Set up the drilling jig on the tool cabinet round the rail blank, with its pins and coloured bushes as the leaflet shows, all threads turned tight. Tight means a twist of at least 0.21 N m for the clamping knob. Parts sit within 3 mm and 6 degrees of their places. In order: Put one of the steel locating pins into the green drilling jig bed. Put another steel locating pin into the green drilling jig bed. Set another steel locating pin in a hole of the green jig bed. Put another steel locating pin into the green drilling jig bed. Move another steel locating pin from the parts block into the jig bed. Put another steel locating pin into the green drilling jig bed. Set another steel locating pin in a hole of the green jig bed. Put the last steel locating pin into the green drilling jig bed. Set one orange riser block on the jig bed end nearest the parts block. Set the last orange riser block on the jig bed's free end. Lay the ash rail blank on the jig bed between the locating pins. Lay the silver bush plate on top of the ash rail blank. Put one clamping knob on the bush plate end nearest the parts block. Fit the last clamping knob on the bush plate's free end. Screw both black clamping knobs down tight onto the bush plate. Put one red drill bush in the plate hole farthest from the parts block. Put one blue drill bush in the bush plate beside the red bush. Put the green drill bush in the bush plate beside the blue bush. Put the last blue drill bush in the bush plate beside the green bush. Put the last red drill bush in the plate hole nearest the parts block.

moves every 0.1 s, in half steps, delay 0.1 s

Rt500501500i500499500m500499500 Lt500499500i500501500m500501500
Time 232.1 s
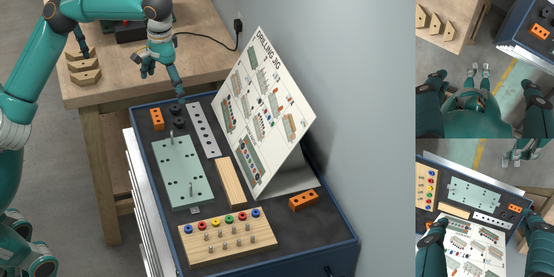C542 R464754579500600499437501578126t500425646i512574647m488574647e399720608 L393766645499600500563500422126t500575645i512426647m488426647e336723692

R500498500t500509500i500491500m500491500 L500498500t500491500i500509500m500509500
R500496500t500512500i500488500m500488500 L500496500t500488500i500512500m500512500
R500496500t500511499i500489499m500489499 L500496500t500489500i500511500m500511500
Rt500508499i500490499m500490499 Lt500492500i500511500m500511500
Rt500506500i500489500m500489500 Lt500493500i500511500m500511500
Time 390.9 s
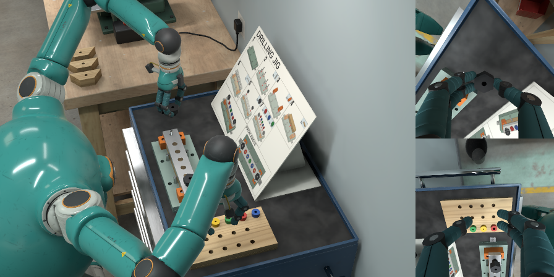C542 R499793497500600500404500472043t500469646i512530647m488530647e467755432 L465803612500600500549500587028t500522645i512477646m488477646e409730657

L499464425500436500500e522468456
L497472431498440499500e524480463
L500480438498446499500e520480464
L499498458498462499500
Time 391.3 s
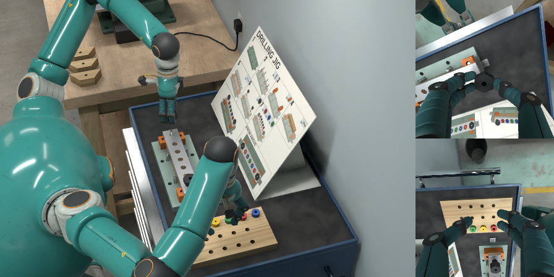C542 R499793497500600500404500472043t500469646i512530647m488530647e467755432 L465797598500600500510500599028t500522645i512477646m488477646e413725650

L499510481500480500500
L500510494500492500500
L501508498500496500500
hold
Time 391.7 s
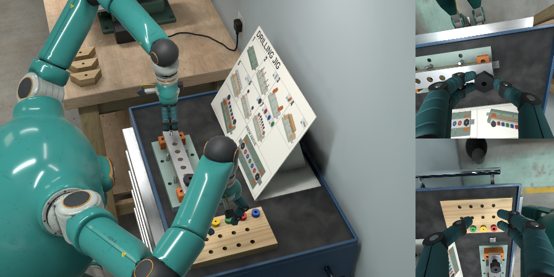C542 R499793497500600500404500472043t500469646i512530647m488530647e467755432 L465798592500600500491500600028t500522645i512477646m488477646e415723646

hold
hold
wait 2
L499502502
L498506501
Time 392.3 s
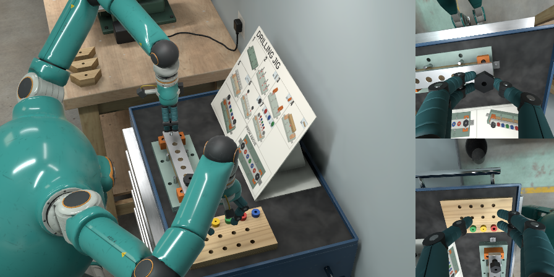C542 R499793497500600500404500472043t500469646i512530647m488530647e467755432 L465798592500600500491500600028t500522645i512477646m488477646e415723646

L498510501
L500512500
L500512500
L500512500
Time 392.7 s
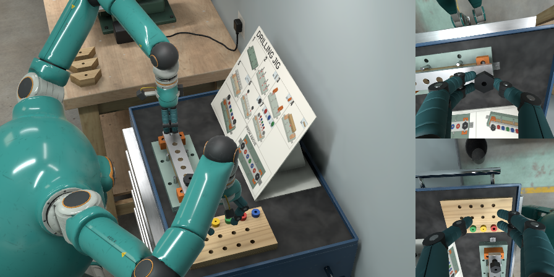C542 R499793497500600500404500472043t500469646i512530647m488530647e467755432 L464800592500600500491500600028t500522645i512477646m488477646e416723646

L500512500
L500512500
L498508499
L498504499
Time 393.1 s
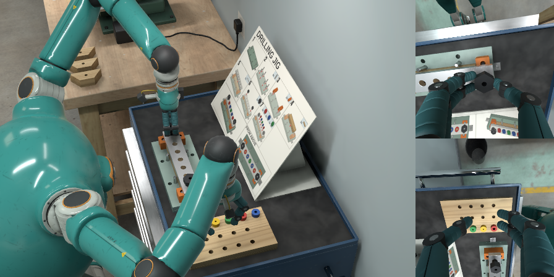C542 R499793497500600500404500472043t500469646i512530647m488530647e467755432 L465803593500600500491500600027t500522645i512478646m488478646e417724647

hold
hold
R497492505500476500500
R495486511500452500500
R493486519500438500500
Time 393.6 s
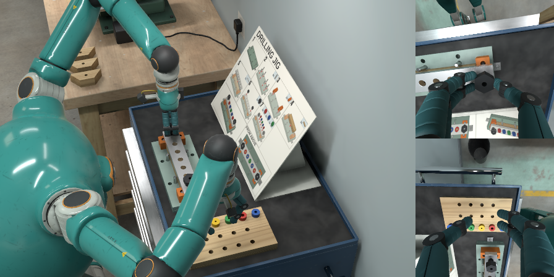C542 R498792498500600500410500456043t500469646i512530647m488530647e468755433 L465803593500600500491500600027t500522645i512478646m488478646e417724647

R490490524501432498500
R489494526501432498500
R489498526500432500500
R489500526498430499500
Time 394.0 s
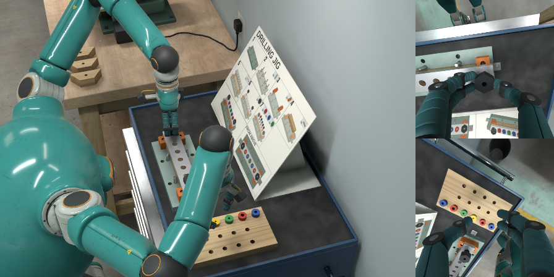C542 R496790503500600500443500418043t500469646i512530647m488530647e471755436 L465803593500600500491500600027t500522645i512478646m488478646e417724647

R487500527498430499500e516496517
R487502527500430500500
R489502528500432500500
R489502526500432500500
